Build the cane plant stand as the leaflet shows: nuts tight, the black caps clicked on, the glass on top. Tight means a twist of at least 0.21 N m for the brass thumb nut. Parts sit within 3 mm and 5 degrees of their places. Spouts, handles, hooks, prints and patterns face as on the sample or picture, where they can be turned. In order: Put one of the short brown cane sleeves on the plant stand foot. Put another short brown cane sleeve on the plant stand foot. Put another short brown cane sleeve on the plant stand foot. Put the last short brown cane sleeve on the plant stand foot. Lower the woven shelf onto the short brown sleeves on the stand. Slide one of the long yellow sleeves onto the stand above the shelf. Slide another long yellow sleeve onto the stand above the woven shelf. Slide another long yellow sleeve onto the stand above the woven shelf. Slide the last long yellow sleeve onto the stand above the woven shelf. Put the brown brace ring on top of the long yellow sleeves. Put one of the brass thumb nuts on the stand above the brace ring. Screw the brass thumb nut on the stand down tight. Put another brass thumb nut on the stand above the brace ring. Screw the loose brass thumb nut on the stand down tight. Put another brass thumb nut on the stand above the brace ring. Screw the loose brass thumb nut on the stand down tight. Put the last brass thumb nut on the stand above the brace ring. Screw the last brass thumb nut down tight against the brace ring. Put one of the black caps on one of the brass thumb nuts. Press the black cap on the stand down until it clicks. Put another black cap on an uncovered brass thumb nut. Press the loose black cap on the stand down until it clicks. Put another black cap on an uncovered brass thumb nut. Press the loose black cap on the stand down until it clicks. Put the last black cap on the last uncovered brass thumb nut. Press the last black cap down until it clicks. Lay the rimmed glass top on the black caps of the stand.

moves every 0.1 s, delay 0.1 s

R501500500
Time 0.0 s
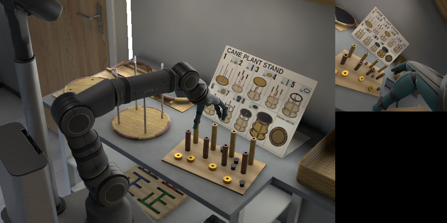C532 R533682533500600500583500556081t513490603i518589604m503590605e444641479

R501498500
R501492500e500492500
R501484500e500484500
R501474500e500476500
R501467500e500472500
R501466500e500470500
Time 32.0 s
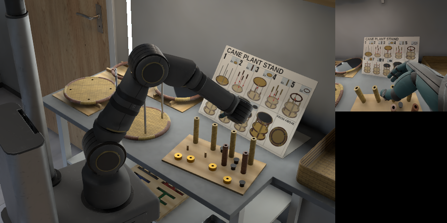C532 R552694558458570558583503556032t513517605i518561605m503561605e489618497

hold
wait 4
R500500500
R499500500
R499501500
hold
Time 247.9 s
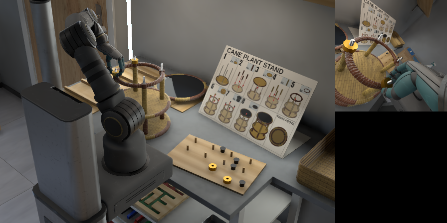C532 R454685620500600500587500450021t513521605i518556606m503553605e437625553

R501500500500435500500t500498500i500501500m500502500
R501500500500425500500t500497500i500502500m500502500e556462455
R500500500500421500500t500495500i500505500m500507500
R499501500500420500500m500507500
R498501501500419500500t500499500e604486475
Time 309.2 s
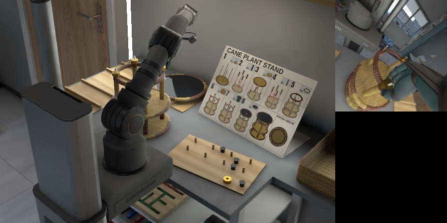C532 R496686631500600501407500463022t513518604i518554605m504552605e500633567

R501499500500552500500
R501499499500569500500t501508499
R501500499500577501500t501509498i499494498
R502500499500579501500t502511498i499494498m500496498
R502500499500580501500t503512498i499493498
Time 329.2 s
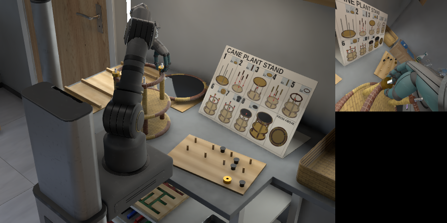C532 R496686630500600500565500424016t507525603i519556605m503551604e480628571

Ri498483494m500497499
hold
R502499501t506510498i499491498m500499500
Rt499500500i500499500m501500500
R502493501t500499500i500501500m500501500
R502483500t500498500i500501500m500502500
R503472499500499500500t501498500i500502500m500502500
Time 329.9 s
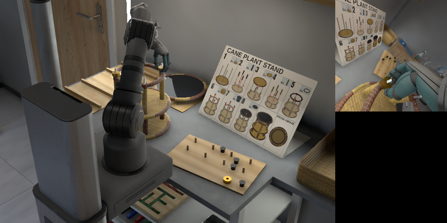C532 R496686630500600500564500424018t506524604i520558606m503552604e480628571

R505464497500496500500t501497500m500502500
R510463491500489500500t503492500i499507499m500509500
R517465484500480500500t504491501i499508500m500511501
R527473475500471500500t504492501i499506500m500510501
R537484467500463500500i499503500
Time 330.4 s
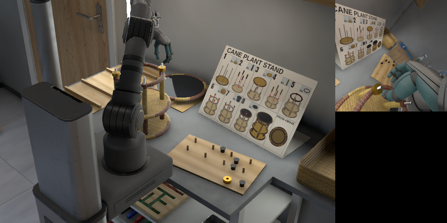C532 R498674629500600500571500429033t509517604i519564606m503561605e480624567

R545498461500459500500
R549509456500456499500t501499500
R550518455499455499500
R550523454499455499500
R549527455499455500500
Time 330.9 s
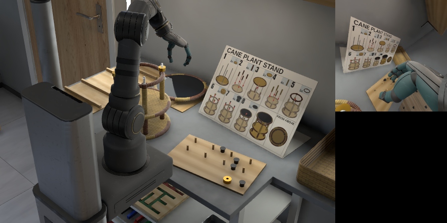C532 R516674613500600500598500479042t512512605i518567606m503566605e473611539

R548530456500455500500
R547532457500455500500
R547533458501455500500
R544531461501458500500
R539528466501463499500
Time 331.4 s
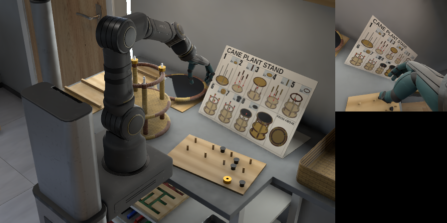C532 R533686597499600499593502536042t512512605i518567606m503566605e467610526

R535524470501468498500
R532522473501471498500
R530522474500472499500
R530522475500473499500
R530522476500473498500
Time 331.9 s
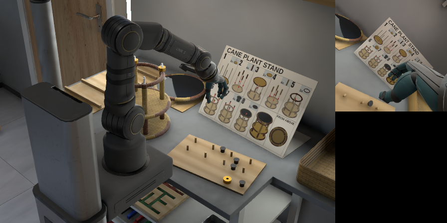C532 R544694587499600500573501568042t512512605i518567606m503566605e472610526

R534526473501469498500
R539530470501464498500
R543535466502459498500
R545538465502456498500
R543541464502455498500
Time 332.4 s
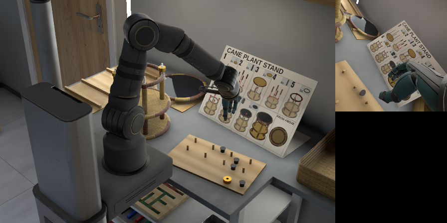C532 R556705576499600498540502592042t512512605i518567606m503566605e486613540

R540543465502456499500e576553522
R534542469501461500500
R527538474501466500500
R519531481501474500500
R513523487500481500500
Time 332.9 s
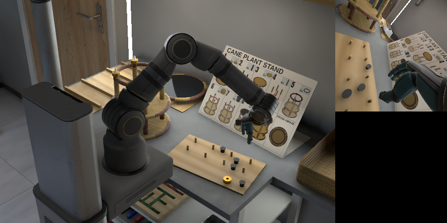C532 R571720564501600500487500599042t512512605i518567606m503566605e512631549

R508514492500488500500
hold
hold
hold
hold
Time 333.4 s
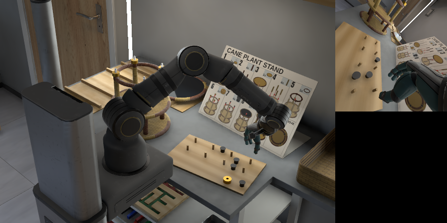C532 R575726560501600500470500595042t512512605i518567606m503566605e520639548

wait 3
R500499501
hold
hold
B497500500
B487500500
B471500499
B455499498
B446499498
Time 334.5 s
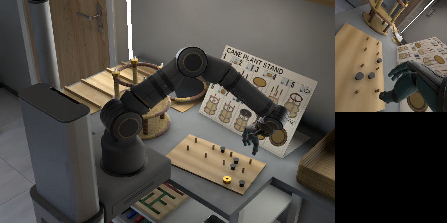C532 R572726557500600500470500595042t512512605i518567606m503566605e516639545

B445499498
B452500498
B464500499
B482500500
hold
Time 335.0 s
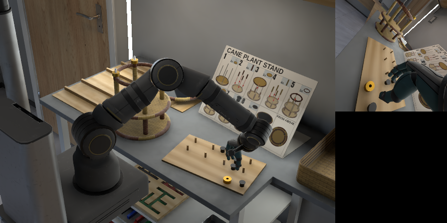C532 R555725537501600501471500596042t512512605i518567606m503566605e500639526

hold
hold
hold
hold
R500500500
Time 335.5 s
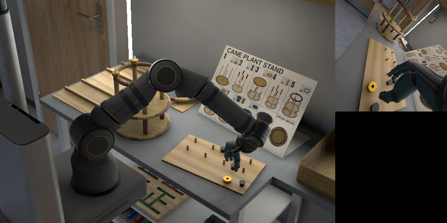C532 R555726537501600500471500596042t512512605i518567606m503566605e499639525

hold
hold
R500508500
R500516499
R500522499
R500521499
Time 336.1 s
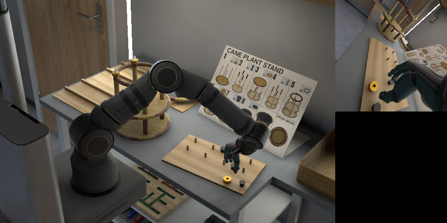C532 R554728537501600500471500596042t512512605i518567606m503566605e500640525

R500516499
hold
hold
R500501500
hold
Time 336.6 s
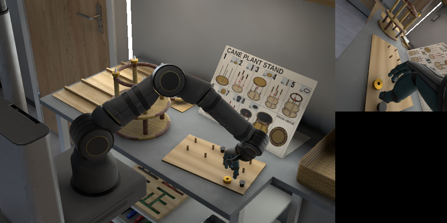C532 R554733536501600500471500596042t512512605i518567606m503566605e502642525

hold
R496506500
R493512499
R491518499500500501500
R493519499
R495518500
R497516500
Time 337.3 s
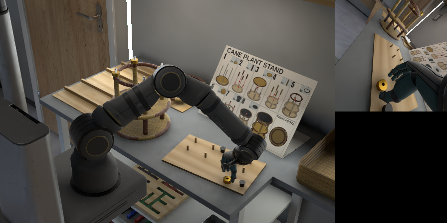C532 R552737536500600500471500596042t512512605i518567606m503566605e502644525

R499511500
R500506500
hold
hold
hold
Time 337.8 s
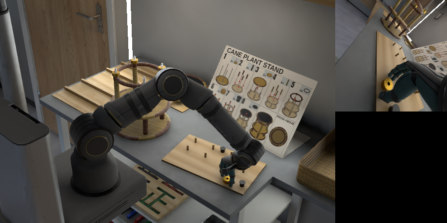C532 R552742536500600500471500596042t512512605i518567606m503566605e503646525

R500500500t500503500i500497500m500497500
Rt500505500i500495500m500495500
Rt500505500i500495500m500495500
Rt500505500i500494500m500495500
Rt500505500i500493500m500495500
Rt500504500i500494500m500495500
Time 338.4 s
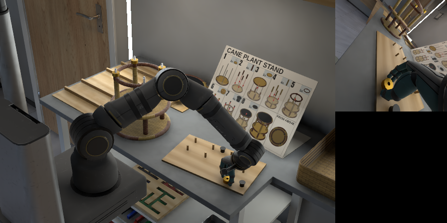C532 R552742536500600500471500596030t512518605i518560606m503560605e503646525

Rt500504500i500493500m500495500
Rt500502500i500497500m500495500
Rt500500499i500499499m500495500
Rt500502500i500496499m500499500
Rt501507498i499493498
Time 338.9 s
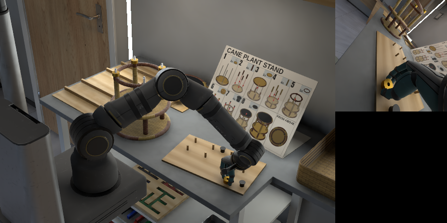C532 R552742536500600500471500596023t512518605i518555606m503554606e503646525

Rt501509499m500500499
R500498500
R500490500t500506499i500496499
R499480501
R495470505500497500500
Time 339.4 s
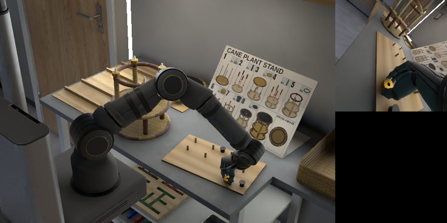C532 R552741536500600500471500596022t512520605i518555606m503554605e503645525

R489463511500493500500e483478507
R478456522500485500500
R467451532500478500500t501507499i500495499m500498500
R457447541500472500500
R451447547500469500500
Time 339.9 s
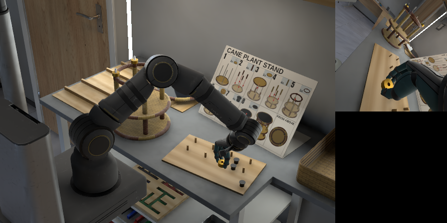C532 R544724544500600500453500588022t512520605i518555606m503554606e494634528

R447447550500468501500i499494499
R445448552499467501500m501498499
R444449553500467501500e460477507
R443450554500467500500
R443452554500467500500
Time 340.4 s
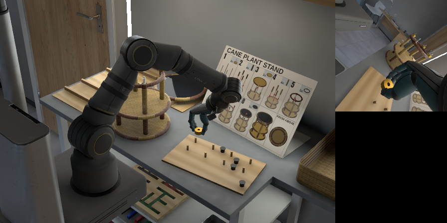C532 R523704564500600500421500561022t512520605i518554606m504554605e478623531

R443452554500467500500
R443453554500468501500
R442454554500468501500
R442456555500468501500
R441458555500468500500
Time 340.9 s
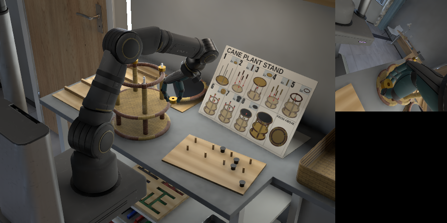C532 R502687585500600500403500523022t512520605i518554606m504554605e469621534

R444465553500469500500
R448473548500472500500e490515529
R458482539500477501500
R469489529500483501500
R482494517
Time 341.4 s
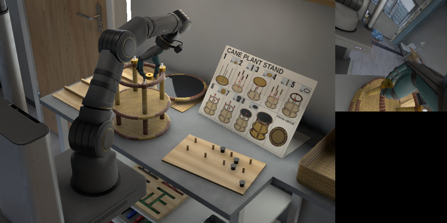C532 R484677601501600499400501491022t512520605i518554606m504554605e466624542

R491497508
hold
hold
hold
hold
hold
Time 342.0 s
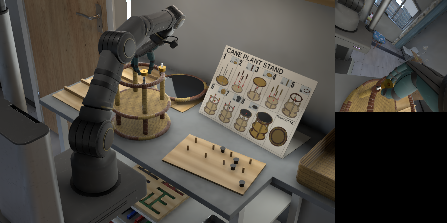C532 R481676604500600500401500485022t512520605i518554606m504554605e466627545

hold
hold
R502500499
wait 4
R500501498499500500500
R500503497497500500500
R500506497
R500507498
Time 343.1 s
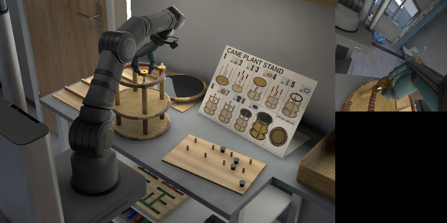C532 R481677604500600499401500485022t512520605i518554606m504554605e466627545

R501508499
R501508500
hold
hold
hold
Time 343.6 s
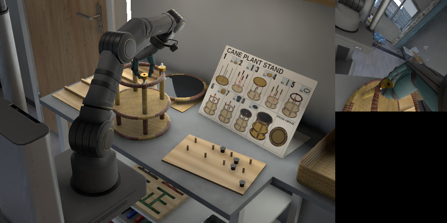C532 R481680604500600497401499485022t512520605i518554606m504554605e466627546

hold
R500504499501500500500
R500509498502500500500
R500512498503500500500
R500513498503503500500t502506499i500496499
R500509499502522500500m500499500
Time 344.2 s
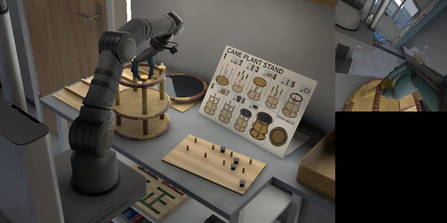C532 R481682603500600499401500485022t512520605i518554606m504554605e465627545

R501505499501544500500t501506499
R501501499501562500500
R501500499501572500500m500499499
R501500499500575500500t502507499m500498499
R501500499500577501500i499495499
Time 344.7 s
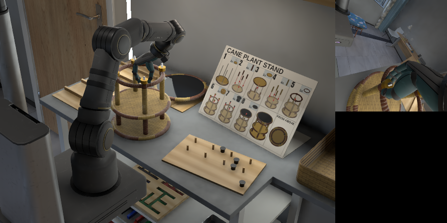C532 R481684604501600500406500535022t512520605i518554606m504555606e462619536

R501500499500577501500
R501501499501576501500
R501501498501569500500
R501501498501561500500
R501500499501555500500
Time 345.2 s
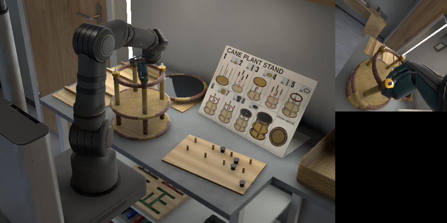C532 R481685604500600499485501599022t512522605i518556606m503556606e453610513

R501500499501551500500
R500500499501549500500
R501500499501548499500
R501500499500553499500
R501500499500561499500
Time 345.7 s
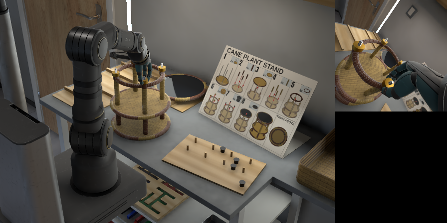C532 R481685604499600500548501588022t513523605i518557607m503557606e450610509

R502500499500569498500
R502500499500574498500
R502500499500576497500
R502500499500577498500e497518560
R501500499499578498500
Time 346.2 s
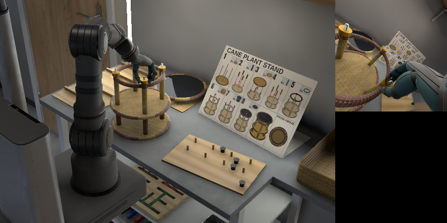C532 R481685604499600500596501528022t514522605i518557607m503556606e450612520

R501500498499578499500
R500500498499578499500
R500500498499577499500
R499500498498563499500t499506499i500493498
R499500498498541500500
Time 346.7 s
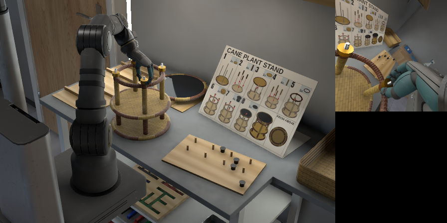C532 R482685604500600501575501434022t514521605i518555606m504555605e450622542

hold
hold
hold
hold
Ri499495498
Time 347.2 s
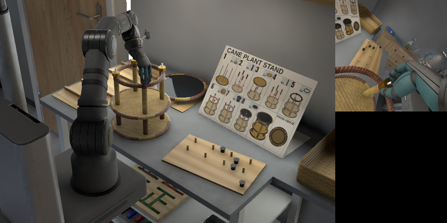C532 R481685604500600500547500412022t513520605i519554606m504554605e452627549

Rt500503499i499498499m500499499
R500499499500497500500t500499500i500500501m500501500
R500500499500477500500i500501500
R500501499500455500500t500498500i500501500m500502500
R500501499500435500500t500498500i500502499m500503500
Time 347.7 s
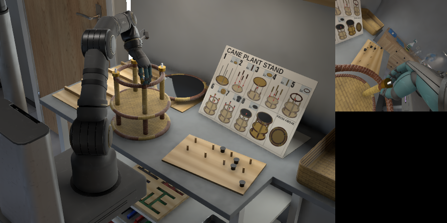C532 R481685604500600500561500420025t514519605i519556606m504556605e451625546

R500500499500425500500t500496500i500503500m500504500
R500499499500421500500t500496499i500508499m500506500
R500499499500420499500t499498499i499506499
R500500500500420499500t499500500i499503500
R500500500500421499500i499500500
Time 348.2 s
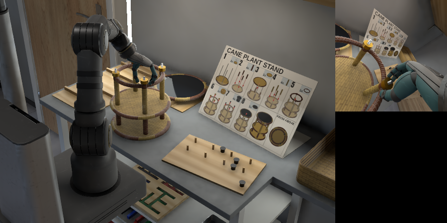C532 R481685604500600500600500507035t513515604i518563605m504562605e450613525

R499500500500425500500t500501500
R499500499500430500500
R500499499501436500500
R501499500501443500500
R503498501502448499500
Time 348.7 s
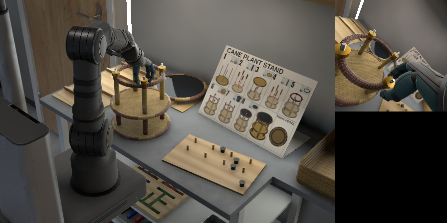C532 R480686603499600499562502579034t513516604i518563605m504562605e450610511

R503498501502451499500
R503498501501450499500
R502498501501448500500
R501498502502444500500
R500498503502436501500
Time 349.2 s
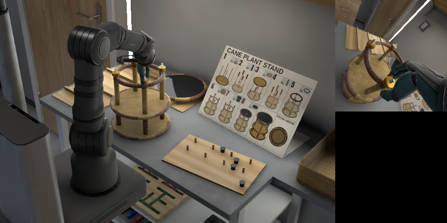C532 R481686603500600498494502600034t513516604i518563605m504562605e453610513

R500498503503428501500
R500498502502423501500
R501499501502420501500
R500499500501420501500
R501500499501419502500e523536557
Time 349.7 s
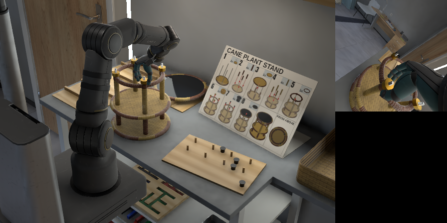C532 R481685604501600500415501552034t513516604i518563605m504562605e460617532

R500500498500420502500
R500500498500425502500
R500500498499446501500
R501499499499468501500
hold
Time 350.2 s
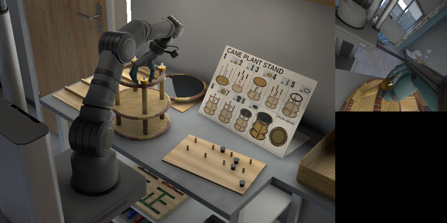C532 R481685604500600500405500470034t513516604i518563605m504562605e466629548

hold
hold
hold
Rt500503500i500496500m500497500
Rt500505500i500495500m500495500
Ri500495500m500495500
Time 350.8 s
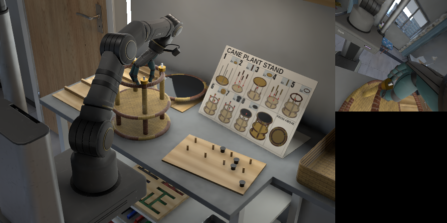C532 R481685604499600499406499466031t513517604i518561605m504561605e466630549

Rt500499500i500495500m500495500
Ri500495500m500495500
Rt500499500i500495500m500495500
Ri500498500m500495500
Rt500501500m500499500
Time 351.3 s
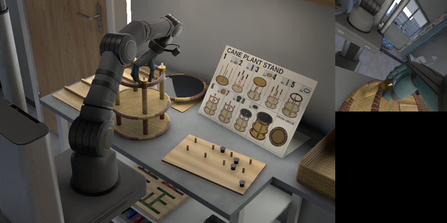C532 R481685604499600499406499466023t513518604i518554606m504554605e466630549

Rt500506499i500496499m500499499
Rt501510498i500493498m500498498
R501500499501505500500t501508499i500494498
R501500499501525500500t501508499i499493498m500496499
R501500499500548500500
R501499500500566500500
R501499500500576500500t501509498
R502499500500579500500t501510498i500492498
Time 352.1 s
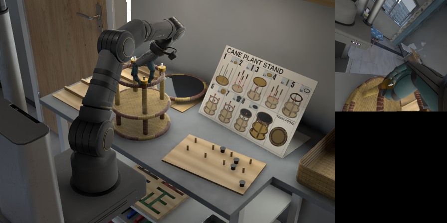C532 R481685604500600500401500510022t512519604i518554605m503553605e463621539

R502500499500581500500t502511498
R502500499500581501500
R502500498501579501500m500495498
R502500498501573500500
R502500497501566500500
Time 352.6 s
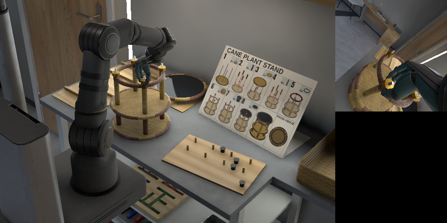C532 R481685604500600499458501591021t512520604i518554606m503554606e454611518

R502500497501559500500
R501500498501554500500
R501500498501550500500
R500500498501548500500
R500500498501551499500
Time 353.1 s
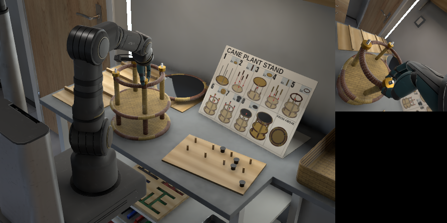C532 R481685604500600499525501597021t513522604i519556606m503555606e451610510

R500500498501555499500
R501500498500561498500
R501500499500568498500
R501500498500574498500
R501500498500578498500e496516557
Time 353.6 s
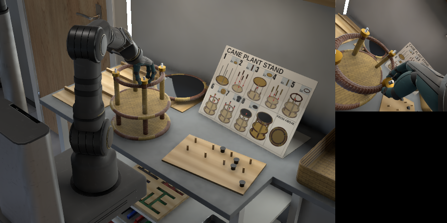C532 R481685604499600499582501557021t513522604i519556606m503555606e450610514

R501500498500580498500t500507498i498488496
R500500498499581498500
R499500498499581499500
R498500498499581499500
R498500498499573500500
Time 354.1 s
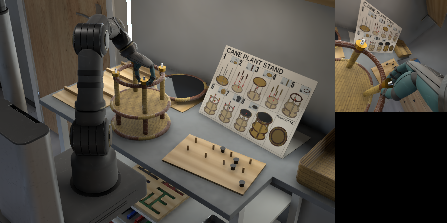C532 R482685604500600501587501450021t514520604i518554605m503553605e450621540

R498499498498552500500
R498499499
R498499499499512500500
Rt499510498i499491498
hold
